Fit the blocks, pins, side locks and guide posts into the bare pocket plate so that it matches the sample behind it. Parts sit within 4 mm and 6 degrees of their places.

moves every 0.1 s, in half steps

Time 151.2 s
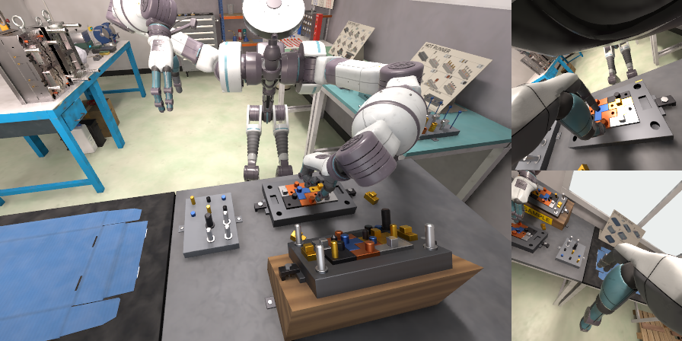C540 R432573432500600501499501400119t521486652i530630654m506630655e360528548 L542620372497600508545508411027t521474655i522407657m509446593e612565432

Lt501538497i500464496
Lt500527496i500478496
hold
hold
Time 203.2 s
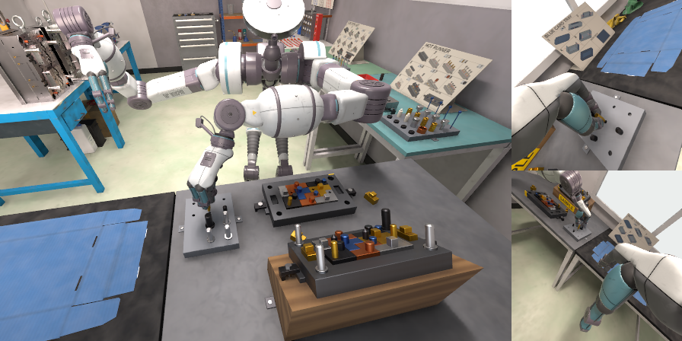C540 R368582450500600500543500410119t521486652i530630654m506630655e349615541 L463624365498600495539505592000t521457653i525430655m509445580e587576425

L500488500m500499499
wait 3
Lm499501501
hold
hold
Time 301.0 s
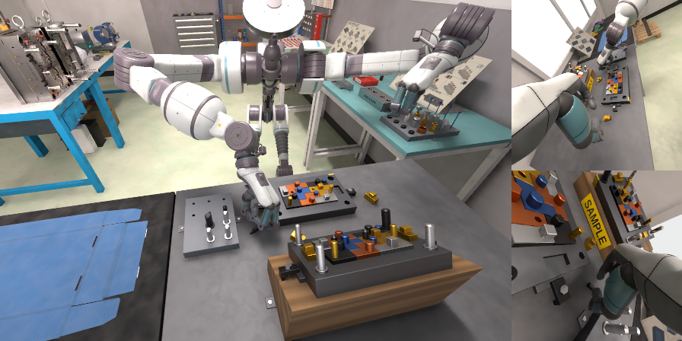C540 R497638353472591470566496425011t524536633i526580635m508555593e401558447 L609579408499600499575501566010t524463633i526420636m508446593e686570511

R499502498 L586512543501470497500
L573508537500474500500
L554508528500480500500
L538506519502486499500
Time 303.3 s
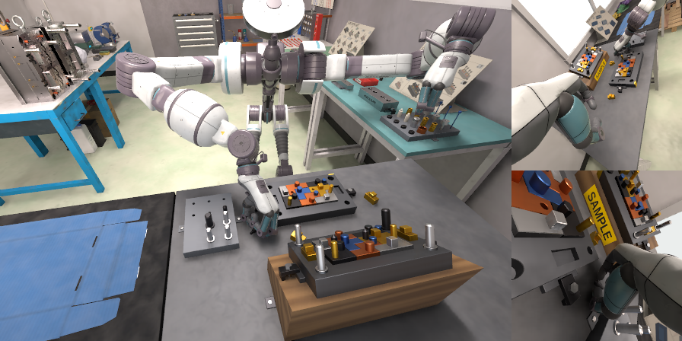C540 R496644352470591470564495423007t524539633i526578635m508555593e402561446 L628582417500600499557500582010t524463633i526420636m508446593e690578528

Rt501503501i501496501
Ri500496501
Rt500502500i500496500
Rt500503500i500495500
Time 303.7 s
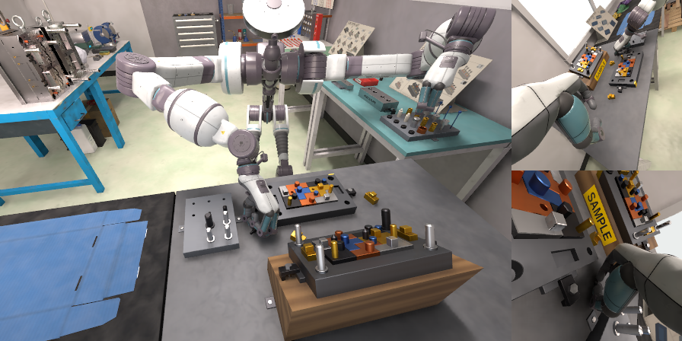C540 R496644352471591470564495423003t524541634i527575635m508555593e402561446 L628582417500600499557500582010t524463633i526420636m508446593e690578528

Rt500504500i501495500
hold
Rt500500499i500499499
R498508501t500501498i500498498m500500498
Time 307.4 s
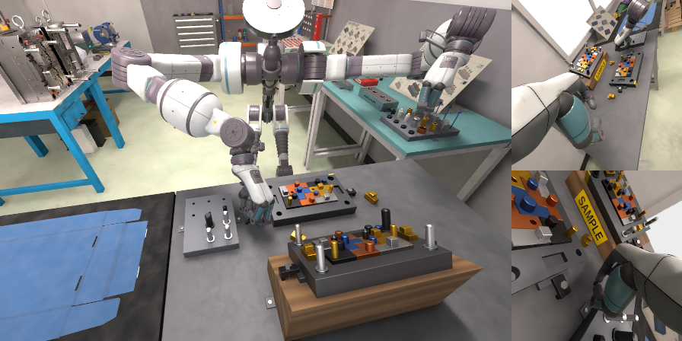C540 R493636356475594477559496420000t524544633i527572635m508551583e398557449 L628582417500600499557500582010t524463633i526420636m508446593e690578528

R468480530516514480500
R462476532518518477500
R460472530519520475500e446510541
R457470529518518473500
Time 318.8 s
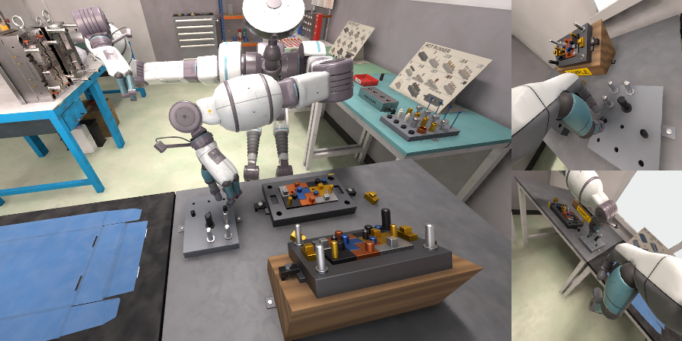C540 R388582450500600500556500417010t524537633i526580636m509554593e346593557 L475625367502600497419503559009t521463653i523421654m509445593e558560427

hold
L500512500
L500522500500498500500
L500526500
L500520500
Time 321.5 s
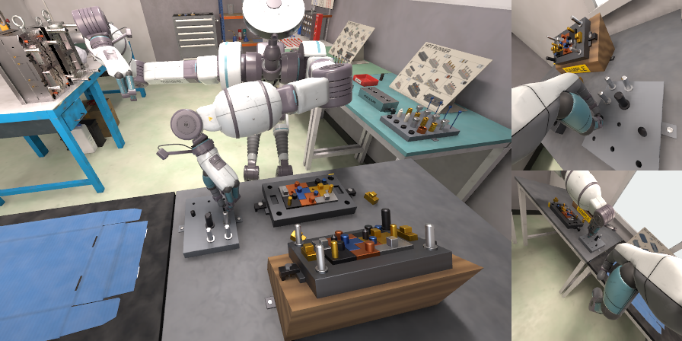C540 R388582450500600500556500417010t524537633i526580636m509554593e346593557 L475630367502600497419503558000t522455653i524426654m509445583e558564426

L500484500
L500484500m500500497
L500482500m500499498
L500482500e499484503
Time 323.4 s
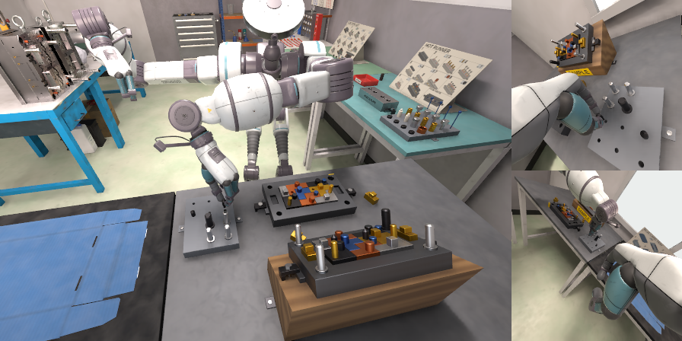C540 R388582450500600500556500417010t524537633i526580636m509554593e346593557 L475624367502600497418503558000t522455653i524426654m508446581e558560427

L533472510499500498500e528450509
L551458514e550446511
L565458518e566460508
L578464520e583468508
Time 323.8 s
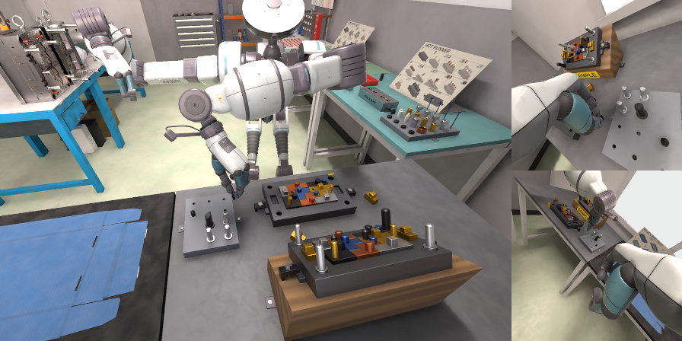C540 R388582450500600500556500417010t524537633i526580636m509554593e346593557 L484617370502600497419504558000t522455653i524426654m508447581e567550429

L588474523
L594484528
L596490529499500498500e596466523
L596496527e586452530
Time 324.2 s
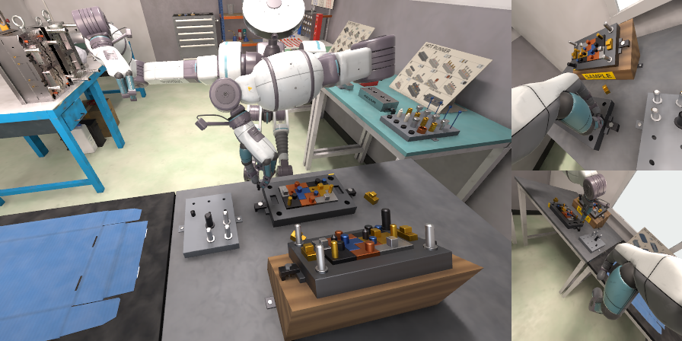C540 R388583450500600500556500417010t524537633i526580636m509554593e346593557 L504613375502600496419504558000t522455653i524426654m508447581e587545431

L594502528e584466529
L586512524e579492522
L574522520e571504518
L558530514e553510512
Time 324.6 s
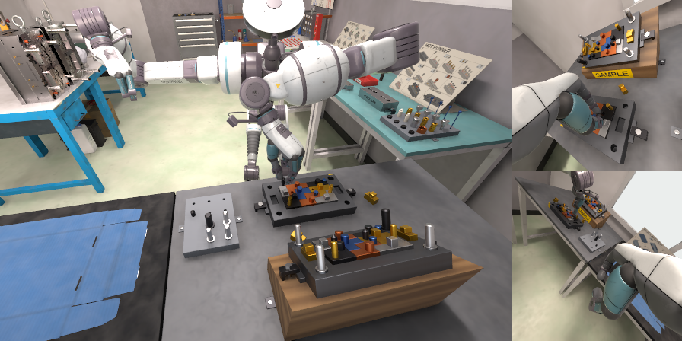C540 R388582450500600500556500417010t524537633i526580636m509554593e346593557 L522615381503600496419505558000t522455653i524426654m508446581e604541437

L540534512
L523532507
L512526504
R500502500 L504516501
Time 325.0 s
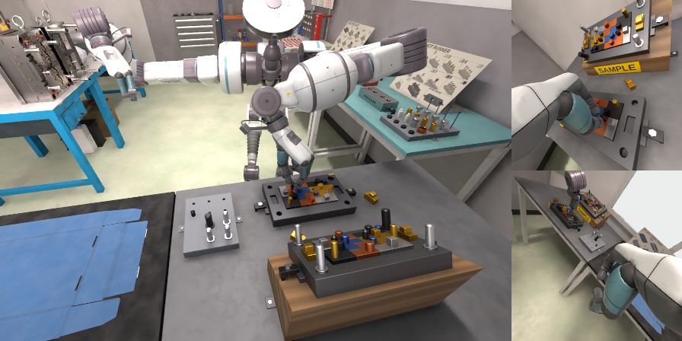C540 R388582450500600500556500417010t524537633i526580636m509554593e346593557 L528622382503600496419505558000t522455653i524426654m508446581e609544437

L500510500
hold
L500500500
hold
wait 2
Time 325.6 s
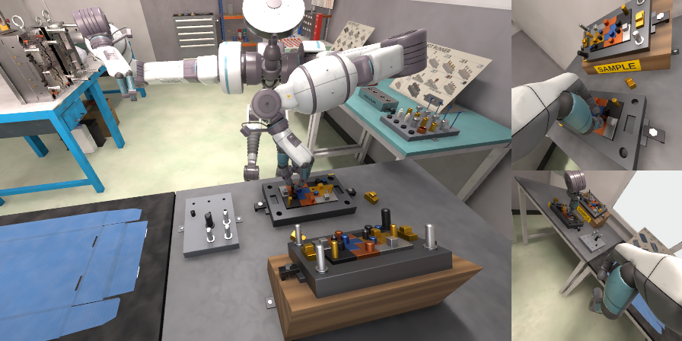C540 R388583450500600500556500417010t524537633i526580636m509554593e346593557 L528623382503600496419505558000t522455653i524426654m508446581e610545437

L500504500501504502500
L502508499500506506500
L502510499
L503508501501502502500
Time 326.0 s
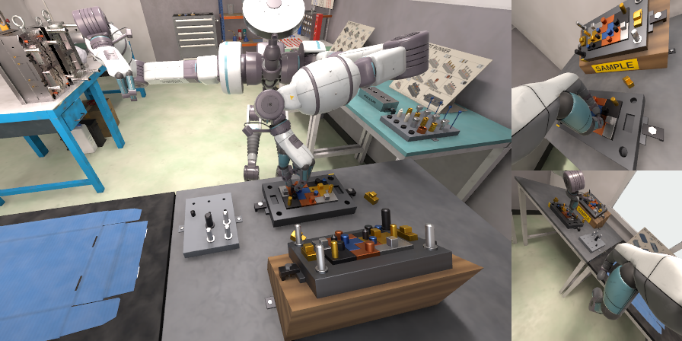C540 R388582450500600500556500417010t524537633i526580636m509554593e346593557 L528624382500600496420502560000t522455653i524426654m508446581e612546437

L500508500
L500508500
L500506500
hold
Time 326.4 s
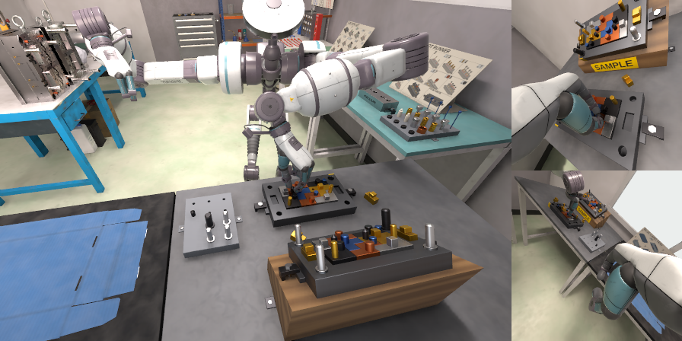C540 R388583450500600500556500417010t524537633i526580636m509554593e346593557 L528626382500600497420502560000t522455653i524426654m508446581e612547437

hold
hold
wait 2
L500502500
L500504500
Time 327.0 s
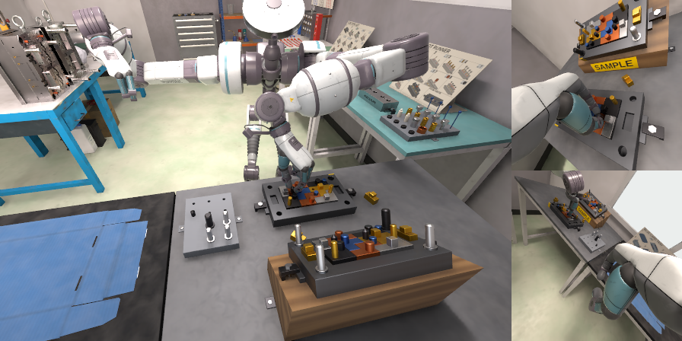C540 R388583450500600500556500417010t524537633i526580636m509554593e346593557 L528626382500600496420502560000t522455653i524426654m508446581e612547437

L500504500
hold
hold
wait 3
Lt500497499i500504499m500501500
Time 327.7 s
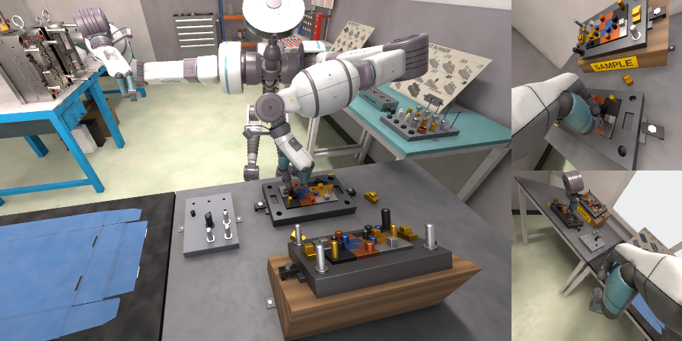C540 R388583450500600500556500417010t524537633i526580636m509554593e346593557 L528626382500600496420502561000t522455653i524426654m508447581e612548437

Lt501500500i500501500m501500500
Lt500501500i500499500m500499500
Lm500499500
hold
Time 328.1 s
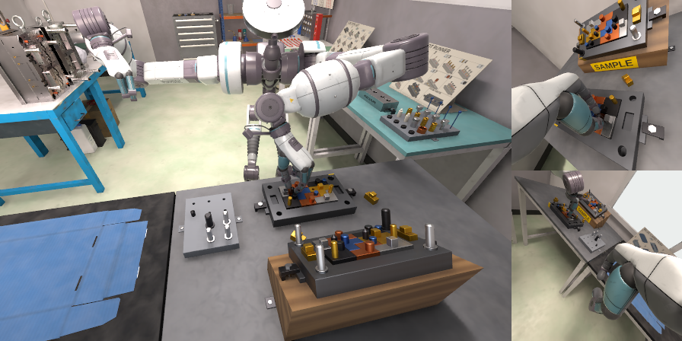C540 R388583450500600500556500417010t524537633i526580636m509554593e346593557 L528626382500600496420502561001t522457653i524425654m508446581e612548437

hold
Lt500499500
hold
L500498500t500498500i500501500
L500494500
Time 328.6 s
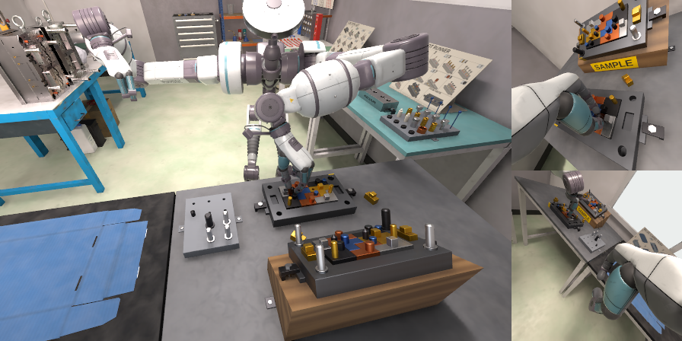C540 R388583450500600500556500417010t524537633i526580636m509554593e346593557 L528626382500600497420502561001t522457653i524425654m508446581e612548437

L500490500t500498499
L500486500e497484505
L500480500e502486506
L500478500e499488504
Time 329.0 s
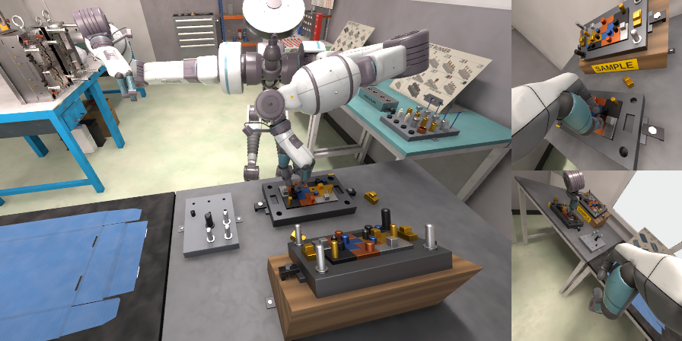C540 R388583450500600500556500417010t524537633i526580636m509554593e346593557 L528623382500600496420502561000t522456652i524425655m508446581e612545438

L500486500i500502499
hold
hold
hold
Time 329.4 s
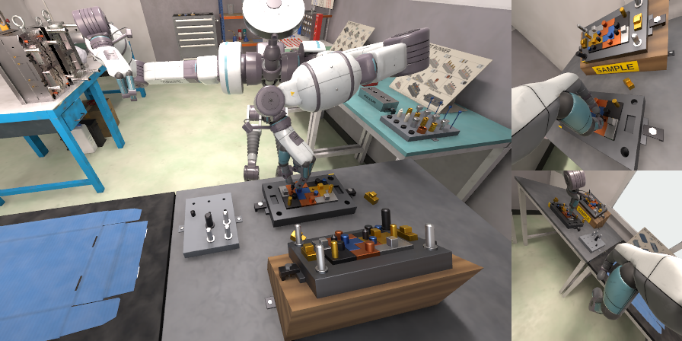C540 R388583450500600500556500417010t524537633i526580636m509554593e346593557 L528622382500600497420502561000t522456652i524425654m508446581e612545438

L498502501496500495500
L499506503493500492500
L497508503494500494500
L498508501
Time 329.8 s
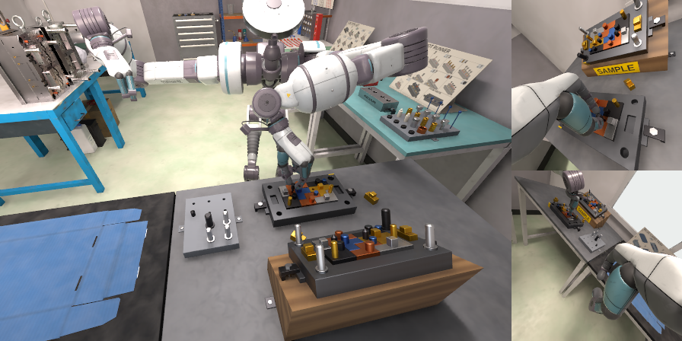C540 R388583450500600500556500417010t524537633i526580636m509554593e346593557 L528623382504600493421507560000t522456652i524425654m508446581e610544437

L500506500
L502506499
L500506500
L500506500
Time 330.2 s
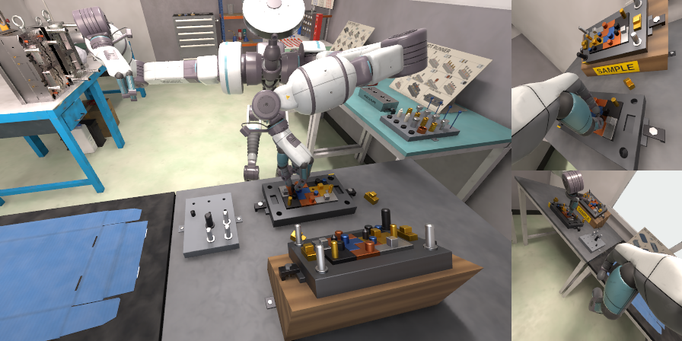C540 R388583450500600500556500417010t524537633i526580636m509554593e346593557 L528624382504600493421508560000t522456652i524425654m508446581e610545437

L500504500
L500504500t500498500
L500504500
Li501502500
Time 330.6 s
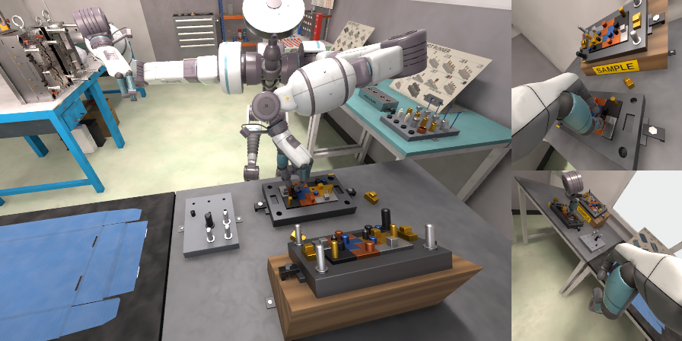C540 R388583450500600500556500417010t524537633i526580636m509554593e346593557 L528625382504600493421508560000t522456653i524425654m508446581e610546437

hold
hold
hold
L500502500503500501500
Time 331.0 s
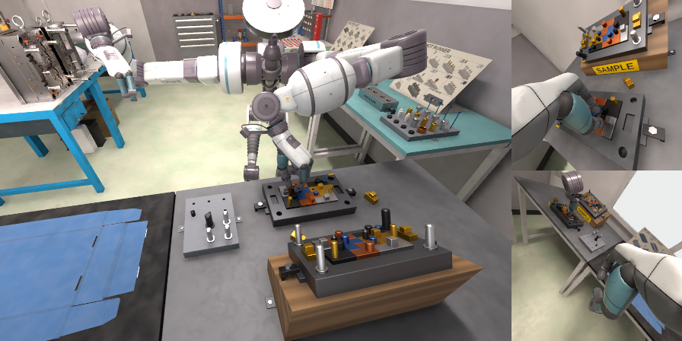C540 R388583450500600500556500417010t524537633i526580636m509554593e346593557 L528625382504600493421508560000t522456653i525425655m508446581e610546437

L500506500503500503500
L502508499
L500506500i499502499
L500504500
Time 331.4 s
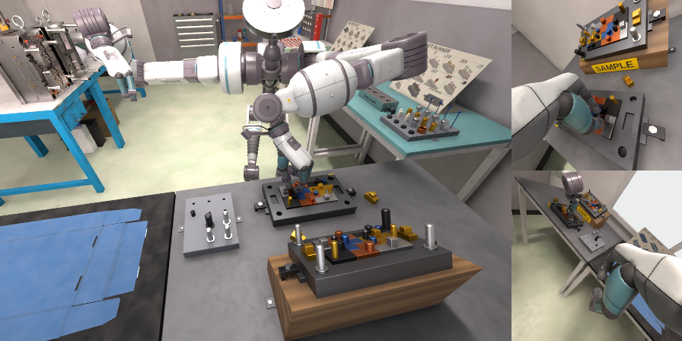C540 R388583450500600500556500417010t524537633i526580636m509554593e346593557 L528626382503600494420506560000t522456653i525425655m508446581e610547437

hold
L500500500t500498499
hold
hold
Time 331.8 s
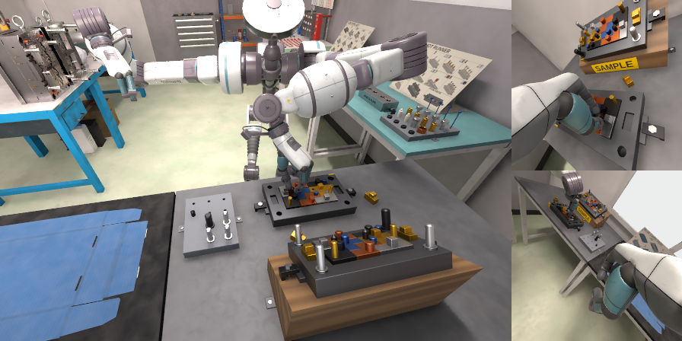C540 R388583450500600500556500417010t524537633i526580636m509554593e346593557 L528627382503600494421506560000t522456653i524425654m508446581e610547437

Lt501502499i500499499
Lt501503499i500497499
Li500497500
Lt500502501
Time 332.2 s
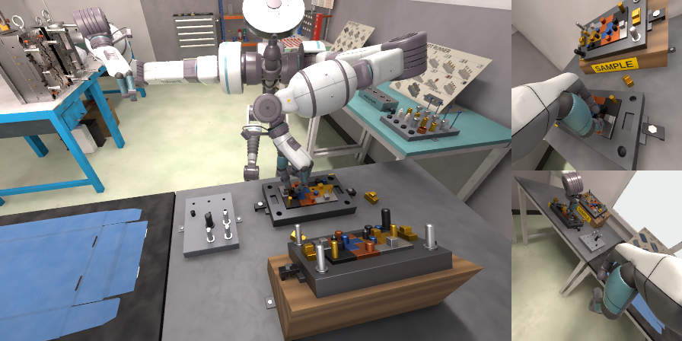C540 R388583450500600500556500417010t524537633i526580636m509554593e346593557 L528626382503600494421506560003t522458652i524423653m508446581e610547437

hold
Lt499503501m500500503
Lt499503501i499499501m500500505
hold
Lt500502500
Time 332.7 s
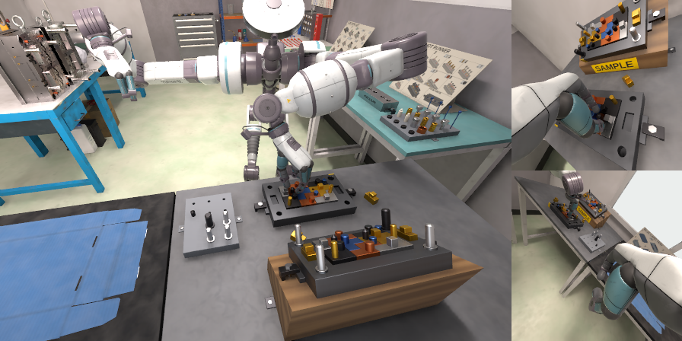C540 R388583450500600500556500417010t524537633i526580636m509554593e346593557 L528626382503600494421506560009t521463653i523421655m508446586e610547437

Lm500500503
hold
L500496500m500500503
L500492500m500500503
L500486500
L500480500m500499503e497484505
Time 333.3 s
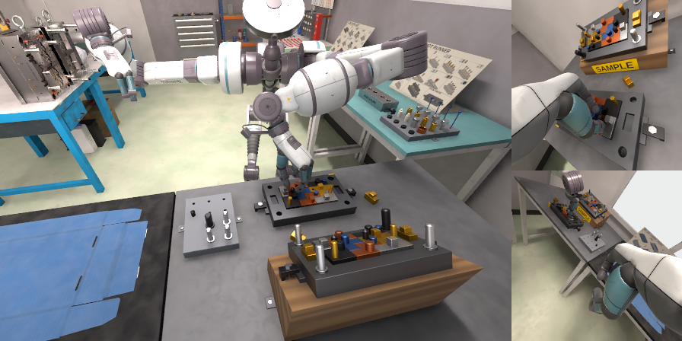C540 R388583450500600500556500417010t524537633i526580636m509554593e346593557 L528625382503600494421506560009t521463653i523421655m508447590e611546437

L491474499
L475468494502502499500
L456466487502504499500m500500501
L439464482500504500500
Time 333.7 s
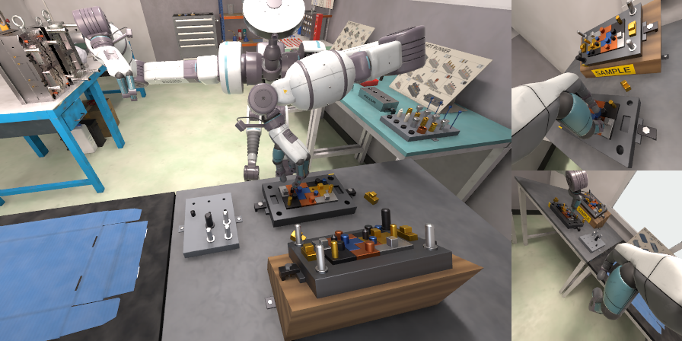C540 R388582450500600500556500417010t524537633i526580636m509554593e346593557 L523619381503600495421505561009t521463653i523421655m508446592e606543437

L423468479500506500500e432484487
L410472477500506500500e419486485
L401482476500506500500e412496483
L399492475501508502500e410504484
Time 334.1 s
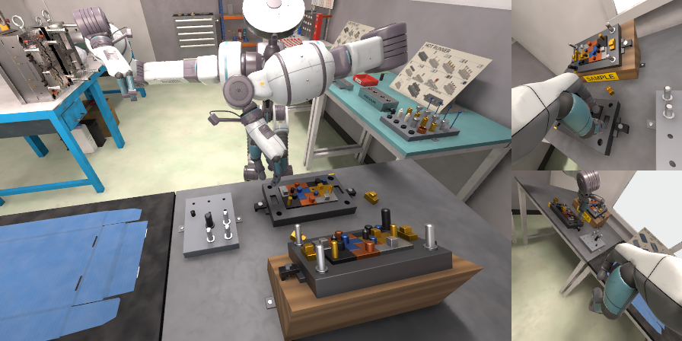C540 R388582450500600500556500417010t524537633i526580636m509554593e346593557 L505613377503600495424505564009t521463653i523421655m508446593e590541433

L398498473501508502500e406510485
L398498473500508500500e403512488
L396502474500508500500e403514493
L396506474499508503500e399518494
